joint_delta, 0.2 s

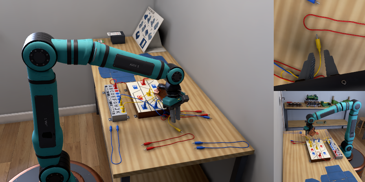R joints 12 -1 112 -11 64 -114, 624 -155 861, 5 -19 -98, -96 -29 0, 22. Camera 20 -981 1604, 37 78 -51, 90 -43 1

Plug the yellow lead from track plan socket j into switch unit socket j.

R505518519498471553500
